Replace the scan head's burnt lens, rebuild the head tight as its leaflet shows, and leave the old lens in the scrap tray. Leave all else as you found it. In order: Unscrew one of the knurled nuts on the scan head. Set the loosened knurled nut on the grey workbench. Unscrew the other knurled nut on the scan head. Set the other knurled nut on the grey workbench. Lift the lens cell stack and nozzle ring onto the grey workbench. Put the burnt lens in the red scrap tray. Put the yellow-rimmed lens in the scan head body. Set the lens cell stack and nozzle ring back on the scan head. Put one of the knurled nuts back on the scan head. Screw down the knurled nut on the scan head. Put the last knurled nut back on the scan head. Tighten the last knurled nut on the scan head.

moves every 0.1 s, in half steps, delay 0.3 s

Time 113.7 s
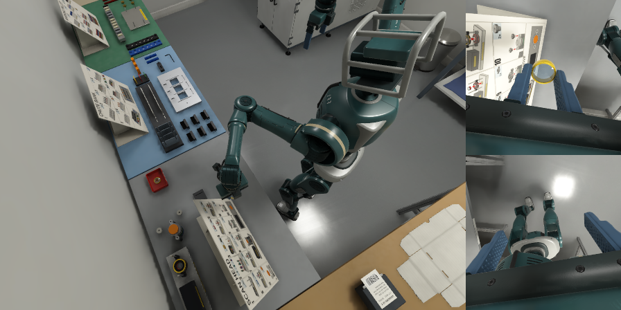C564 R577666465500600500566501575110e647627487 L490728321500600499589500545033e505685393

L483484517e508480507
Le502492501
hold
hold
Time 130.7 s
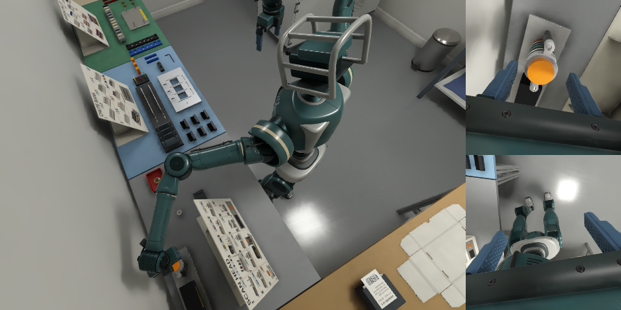C564 R530666464499600500566501575110e600627487 L430745258500600500582500557070e447679330

L479534571500464500500
L485534573500462500500
L489536575500462500500
L495534575501464498500
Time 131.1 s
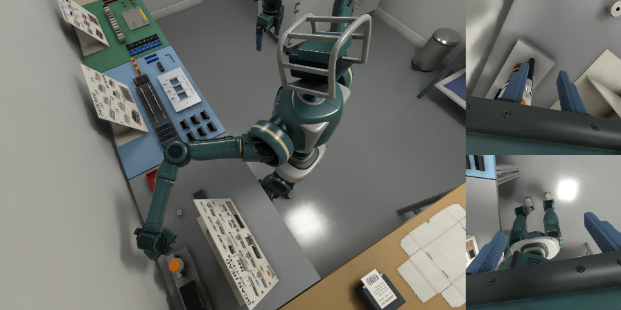C564 R530666464500600500566501575110e600627487 L423752274500600500562500578040e444681344

L501534575501464498500
L507534578500462500500
L509534578500464500500
L510534575500464500500
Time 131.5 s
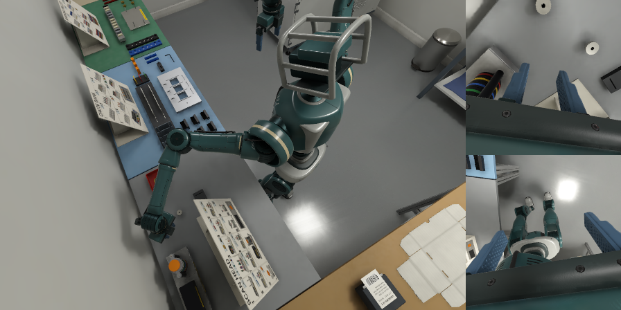C564 R530666464500600500566501575110e600627487 L421760290500600500538500592040e445683358

L509534566500466500500
L507534543500474500500
L504532519500482500500
L500518504501490498500
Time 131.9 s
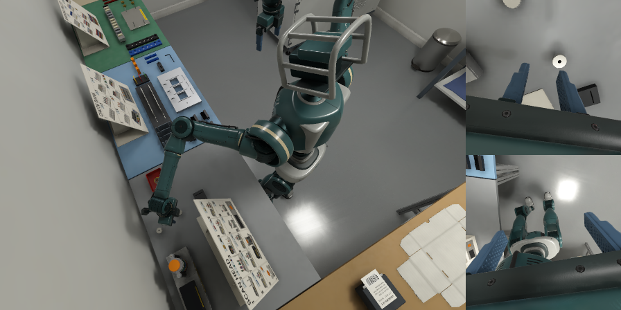C564 R530666464500600500566501575110e600627487 L422768307500600500511500599040e448685372

L500506500
hold
hold
L498518499
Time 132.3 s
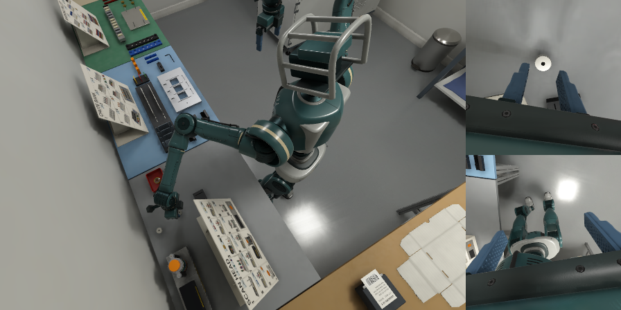C564 R530666464500600500566501575110e600627487 L423774313500600500496500600040e449687376

L496534499
L498536499
L500530500
L500516500
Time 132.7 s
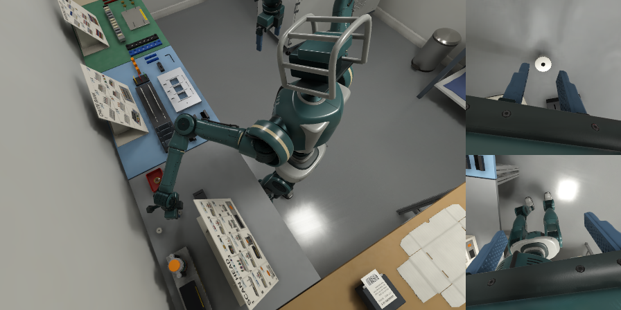C564 R530666464499600500566501575110e600627487 L423775313501600500496500600040e449688375

hold
L500500500
L500500500499500502479
hold
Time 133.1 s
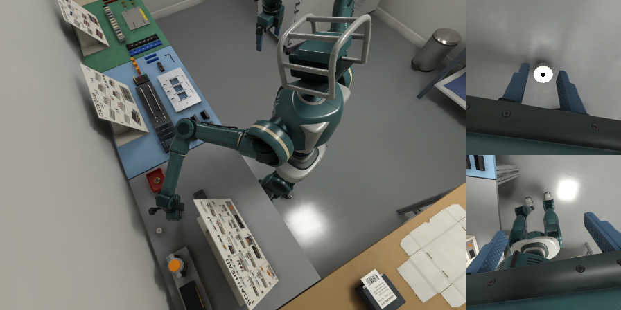C564 R530666464499600500566501575110e600627487 L423782313501600500496500600040e449692374

hold
hold
hold
L500500500500500500494
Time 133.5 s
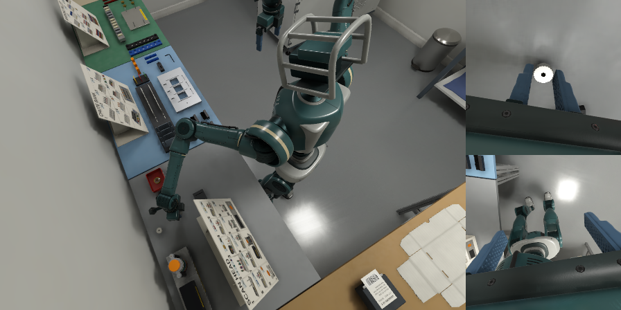C564 R530666464500600500566501575110e600627487 L423782313500600500496500600025e449692374

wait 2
L500478500500494500500
L500452500500484500500
L502430494503468499500
L503420482501452498500
L506424462500442500500
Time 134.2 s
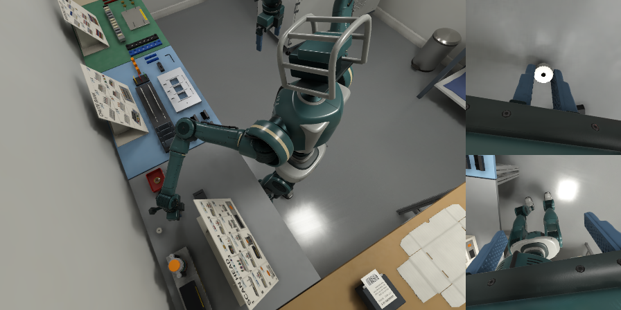C564 R529666464500600500566501575110e600627487 L423780312500600499494501600024e449691375

L512434440500440500500
L514446424500442500500
L516454414500444500500
L517458410500448500500
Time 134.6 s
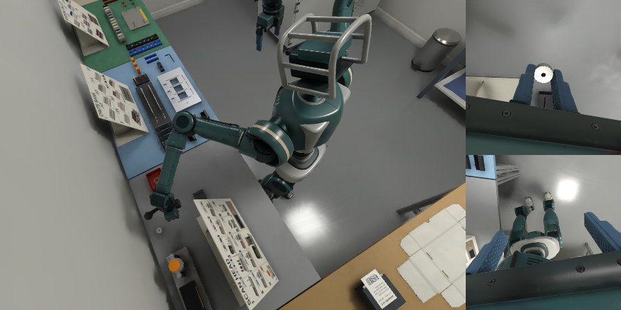C564 R530666464500600500566501575110e600627487 L424764308500600500462500592024e448682374

L517456410500454500500
L517456410500462500500
L517458410500470500500
L516458412499478502500
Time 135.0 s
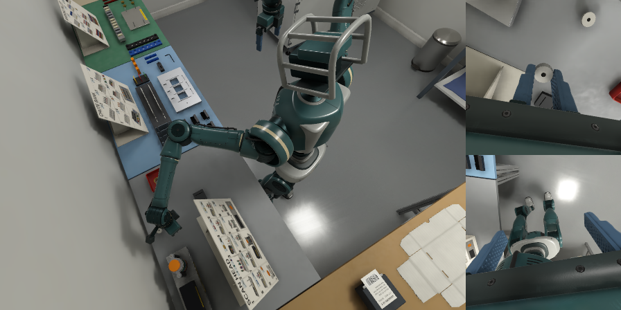C564 R530666464500600500566501575110e600627487 L427753290500600500427500568024e445678360

L516456412499484502500
L517456410
L517460410500498500500
L516474412
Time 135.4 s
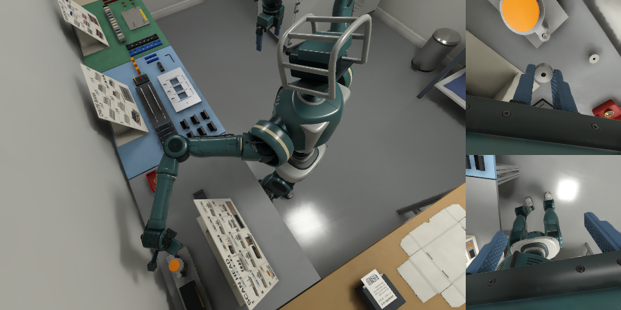C564 R530666464499600500566501575110e600627487 L431743270500600501413500549024e445676343

L515490420
L511514449497500501500
L504530478
L500522496
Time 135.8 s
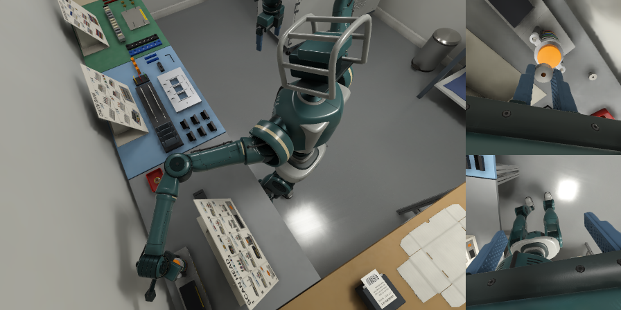C564 R530666464499600500566501575110e600627487 L435735251500600501411500545024e449676324

L500508500
hold
hold
L500512504
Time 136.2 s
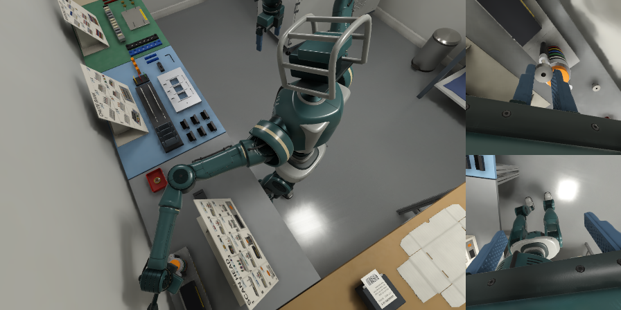C564 R530666464500600500566501575110e600627487 L436739244500600500411500545024e451678317

L500526506
L500528504
L501522503
L502516501
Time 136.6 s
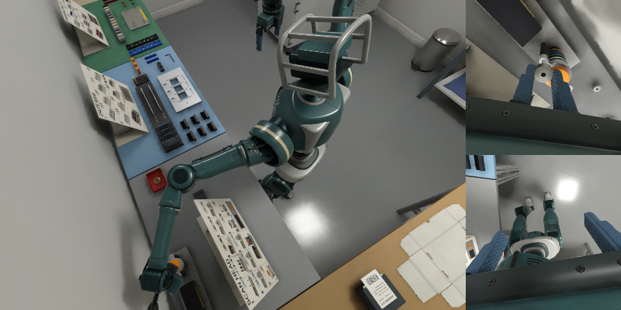C564 R530666464499600500566501575110e600627487 L437740244500600500411500545024e451678318

L500514500500508500500
L500508500500550500500
L500504500500594500500
L500504500500614500500
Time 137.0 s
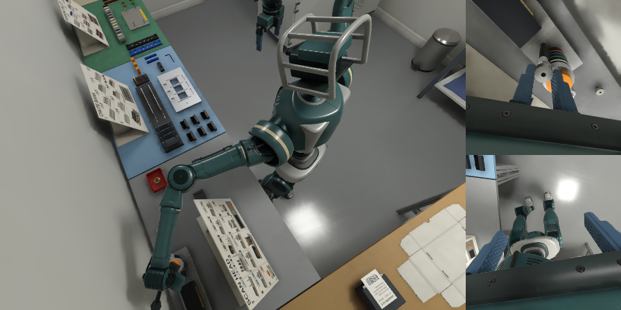C564 R530666464500600500566501575110e600627487 L437745245500600500411500545024e451679318

L500504500500618500500
L499504502500618500500
L499504502500618500500
L499504502500618500500
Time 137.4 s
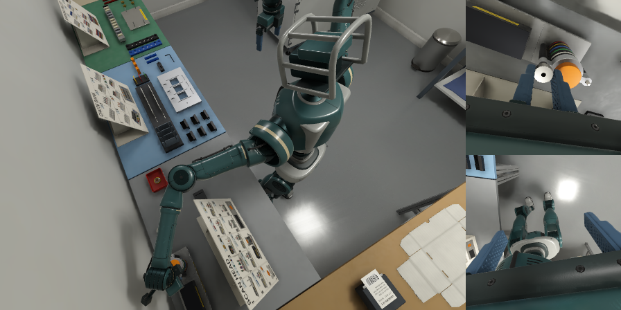C564 R530666464499600500566501575110e600627487 L437746245500600500451500587024e451678317

L499504502500620500500
L499504504501620498500
L500504504501620498500e500498500
L500504504502618501500
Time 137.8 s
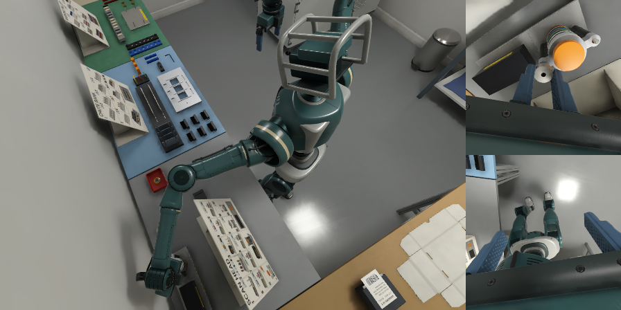C564 R530666464499600500566501575110e600627487 L437746245500600500536500593024e452676317

L500504504502618501500
L502504505503620499500
L502504505503620499500
L502504505503618499500
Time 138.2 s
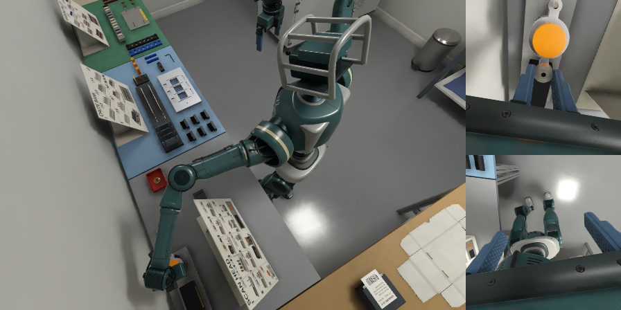C564 R530666464500600500566501575110e600627487 L437746244500600499595500530024e452675317

L502504505503618499500
L502504505503620499500
L504504506503620499500
L505504504503618499500
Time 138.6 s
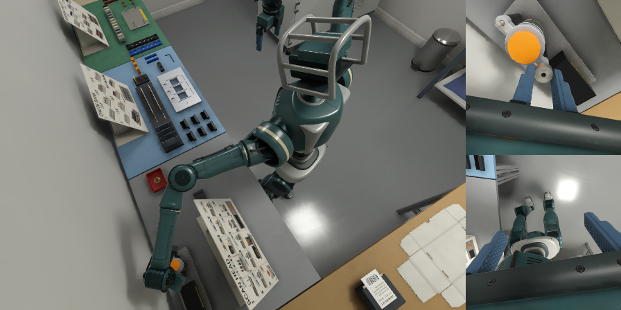C564 R530666464500600500566501575110e600627487 L436746244500600499583499445024e453673316

L505504504503618499500
L505504504503618499500
L503504503503618499500
L503504503503618499500
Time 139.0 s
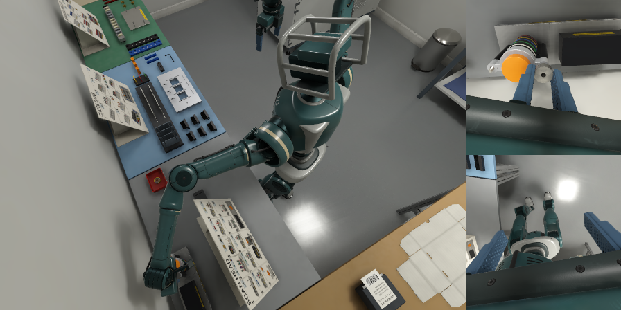C564 R530666464500600500566501575110e600627487 L436746245500600499509499400024e454670315

L503504503503620499500e505492491
L503504503503620499500
L503504503503612499500
L503500503503570499500
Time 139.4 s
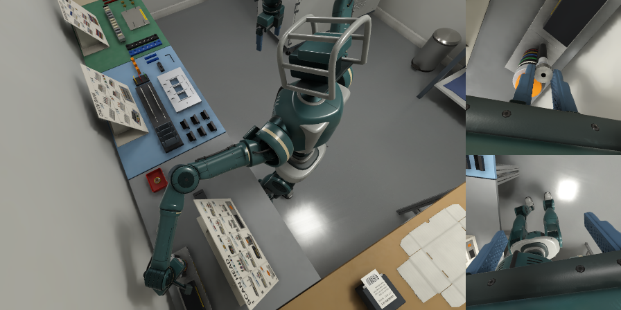C564 R530666464500600500566501575110e600627487 L436746245499600499428499430024e456666314

L501496503
hold
L501494503
hold
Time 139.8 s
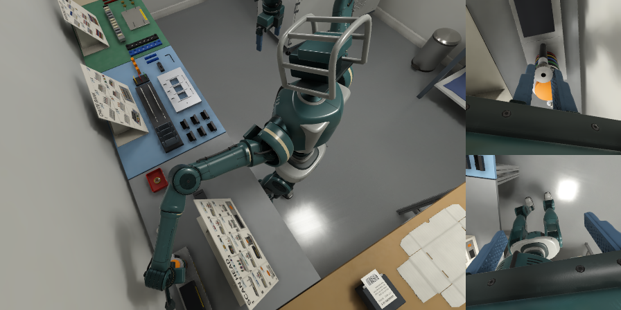C564 R530666464499600500566501575110e600627487 L436746245499600499400499497024e457664312

hold
L502498501500500500500
hold
hold
hold
L500500500
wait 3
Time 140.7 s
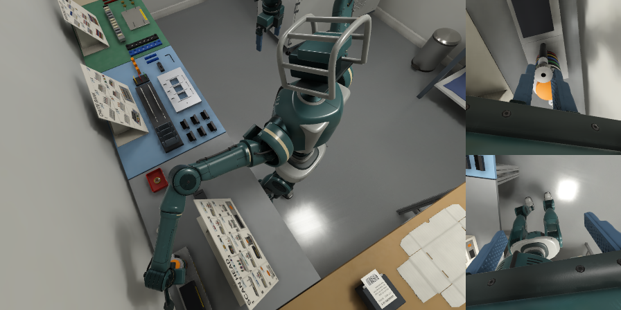C564 R530666464500600500566501575110e600627487 L436746245500600500400500499024e457664312

L502498501501450498510
L504496501501400498500
L502496501499384497500
L500498500498382499500
L498500499500380500500
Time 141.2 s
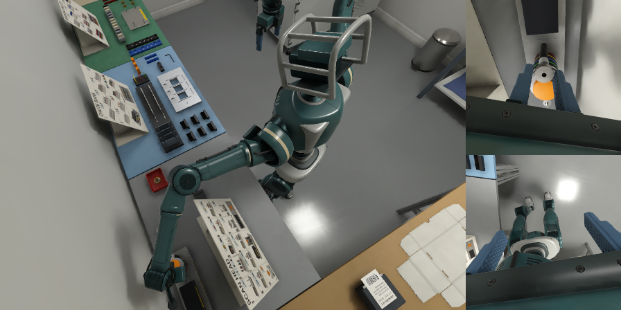C564 R530666464500600500566501575110e600627487 L437746245500600500404500473034e457665312

L500502500500380500500
L500502500500382500500
L500500500500382500500
L500500500500382500500
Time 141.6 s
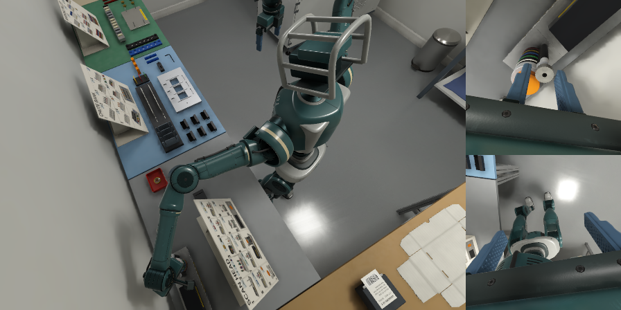C564 R530666464500600500566501575110e600627487 L437745245500600500461500408034e455668314

L500502500498382499500
L500502500499380497500
L500500500501382498500
L500500500500382500500
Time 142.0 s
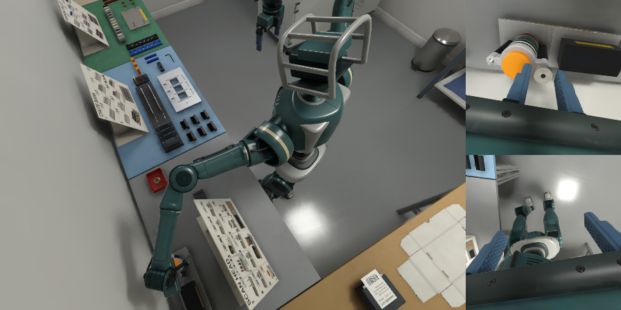C564 R530666464499600500566501575110e600627487 L437746245500600500547500412034e454671315

L500500500500382500500
L500500500500382500500
L500500500500382500500
L500500500498382499500
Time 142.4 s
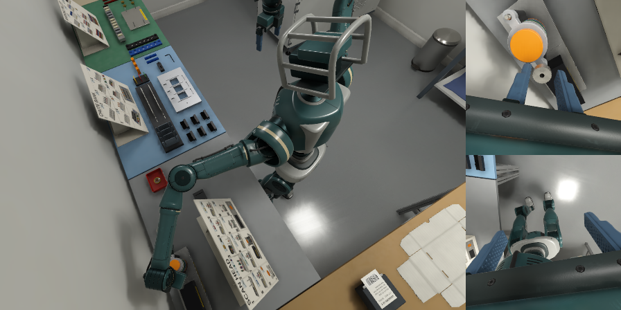C564 R530666464499600500566501575110e600627487 L437746245500600500598500481034e453673316

L500500500501380498500
L500502500501380498500
L501502498500382500500
L498500499500382500500
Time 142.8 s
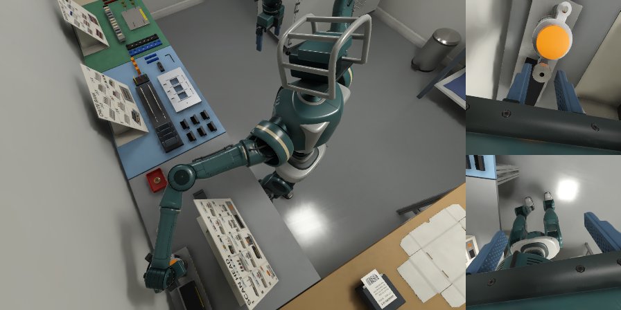C564 R530666464499600500566501575110e600627487 L437746245500600500576500565034e452675317

L500500500500382500500
L500500500500380500500
L500500500500398500485
L500500500500482500500
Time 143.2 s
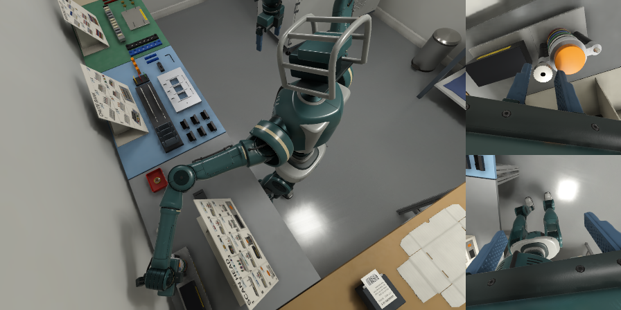C564 R530666464500600500566501575110e600627487 L437746245500600500497500600034e452677317

L500502500500570500500
L500502500500610500500
L500502500500618500500
L500502500500620500494
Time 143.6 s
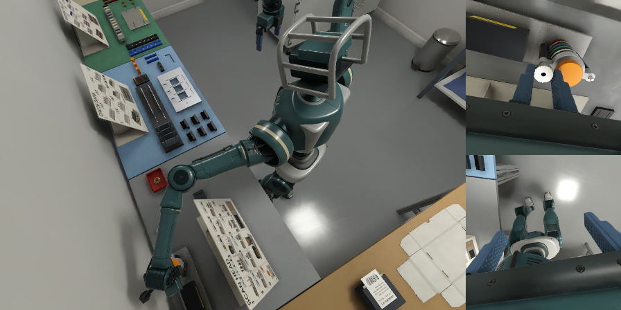C564 R530666464500600500566501575110e600627487 L437746245500600500459500591024e451678317

L499502502500620500500
L499502502500618500500e500498500
L501500503500618500500
L501500503502618501500
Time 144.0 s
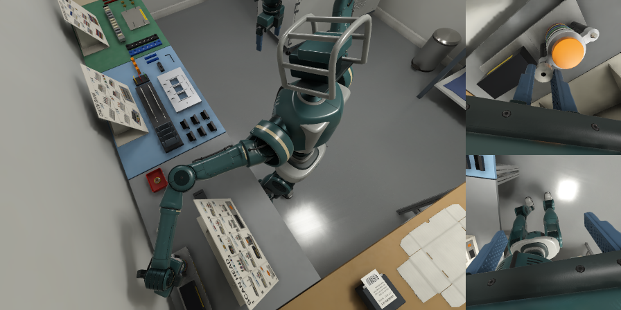C564 R530666464500600500566501575110e600627487 L437746245500600500545500589024e452677317

L501500503502620501500
L501500503500620500500
L503500503500618500500
L503500503502618501500
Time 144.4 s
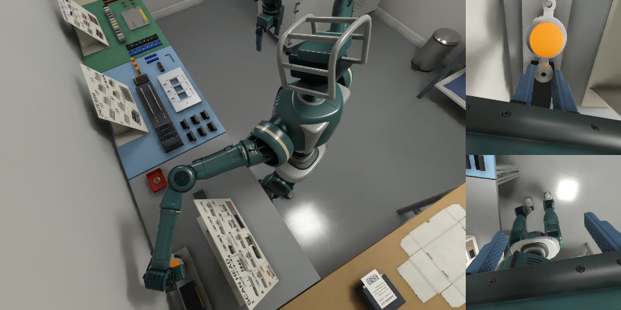C564 R529666464500600500566501575110e600627487 L437746244500600500598500521024e452675316

L503502503503618499500
L503502503500620500500
L503502503500618500500
L504502501503618499500
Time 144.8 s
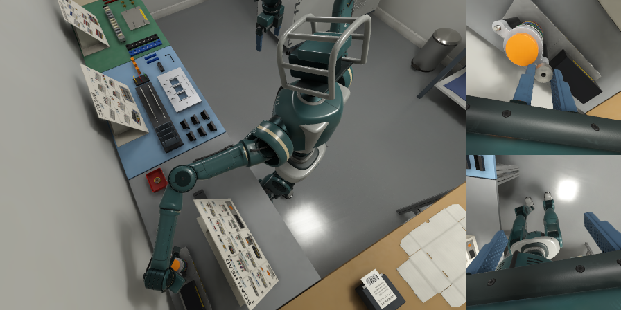C564 R529666464500600500566501575110e600627487 L436746244500600500577500436024e453673316

L504502501503618499500
L504502501502618501500
L504502501502620501500
L504502501500620500500
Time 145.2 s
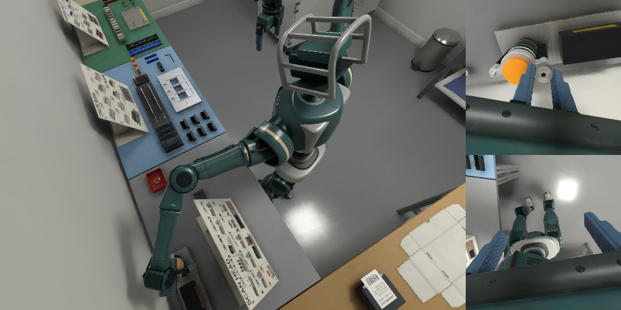C564 R530666464500600500566501575110e600627487 L436746245500600500498500400024e454670315

L502502501500618500500
L502502501502618501500
L502502501502610501500
L502502501501570498500
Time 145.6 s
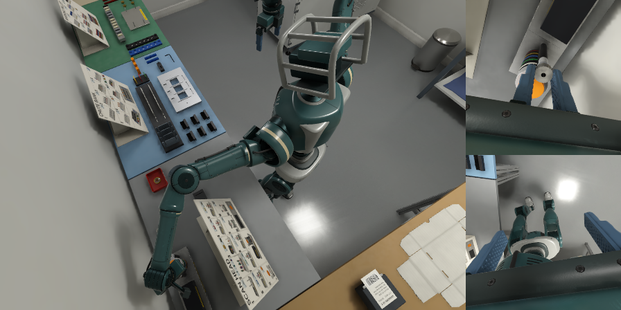C564 R530666464500600500566501575110e600627487 L436746245500600500421499439024e455667313

hold
hold
L502500501500500500500
hold
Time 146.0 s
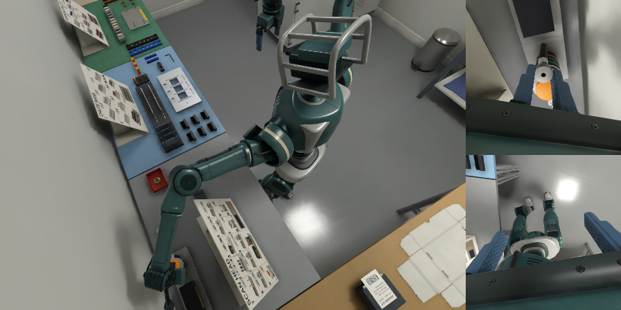C564 R530666464500600500566501575110e600627487 L436746245500600500400500499024e457664312

hold
L502500501500450500510e492514505
L502500501500400500500
L500500500500382500500
L498500499500382500500
L499500497499380497500
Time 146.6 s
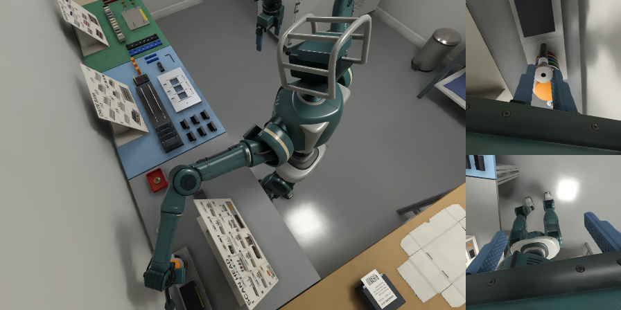C564 R530666464500600500566501575110e600627487 L437746245500600500401500485027e457665312

L500500500501380498500
L499500502500382500500
L500500500498382499500
L500500500498382499500
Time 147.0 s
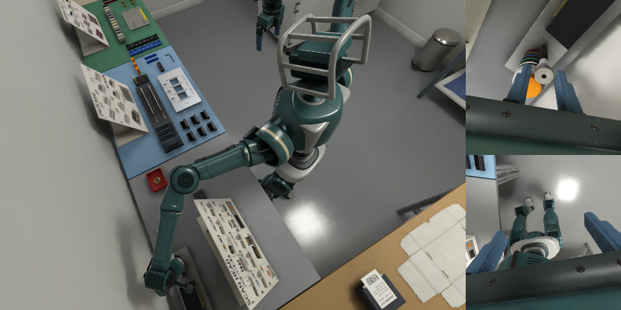C564 R530666464499600500566501575110e600627487 L437746245500600500450500413034e455669314

L500500500500382500500
L500500500500380500500
L500500500500382500500
L500500500500382500500
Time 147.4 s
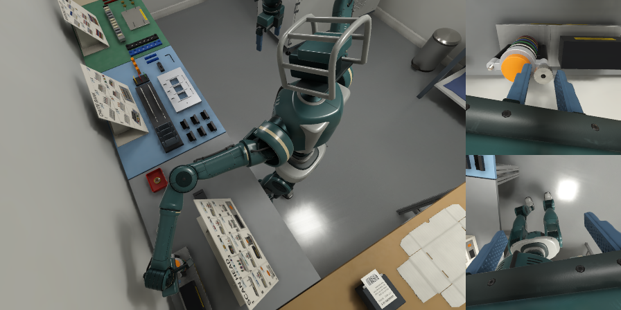C564 R530666464499600500566501575110e600627487 L437746245500600500536500407034e453671315

L500500500501380498500
L500500500501380498500
L500500500498382499500
L500500500498382499500
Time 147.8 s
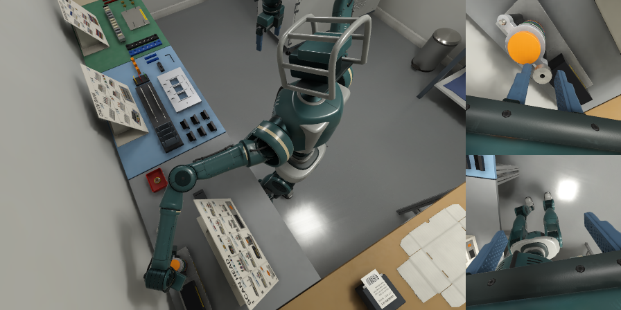C564 R530666464500600500566501575110e600627487 L437746245500600500595500470034e453674316

L500498500500382500500
L500500500500380500500
L501500498501382498500
L500500500501382498500
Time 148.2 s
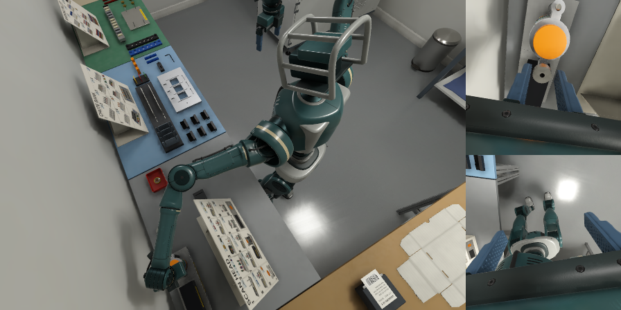C564 R530666464500600500566501575110e600627487 L437746245500600500583500556034e452676317

L500500500500382500500
L499500502500382500500
L500500500500398500485
L500500500500480500500
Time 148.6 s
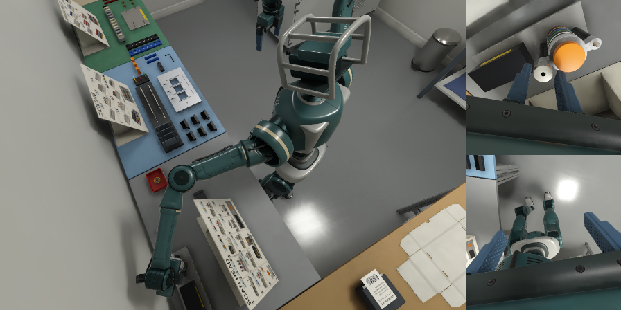C564 R530666464500600500566501575110e600627487 L437746245501600500508500600034e452678317

L500500500500568500500
L500500500500612500500
L500500500500618500500
L500500500500618500500
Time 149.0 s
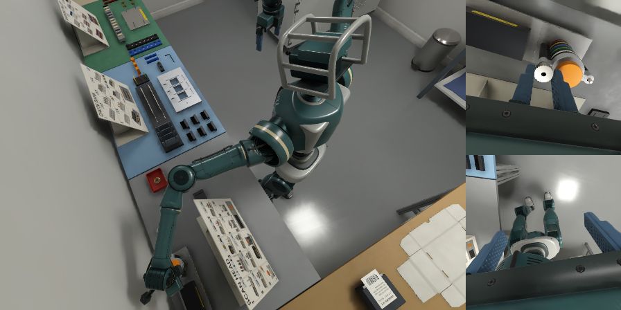C564 R530666464500600500566501575110e600627487 L437746245500600500451500587024e451679317

L499500502502620501500
L499500502502620501500
L499500502502618501500
L499500502502618501500e502496501
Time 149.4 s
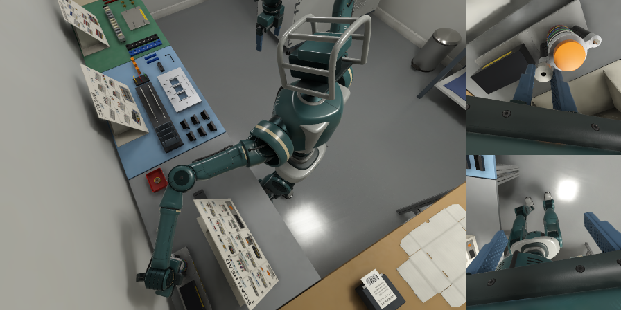C564 R530666464500600500566501575110e600627487 L437746245500600500534500594024e452677317

L501500503502620501500
L500500504502620501500
L500500504502618501500
L503500503502618501500
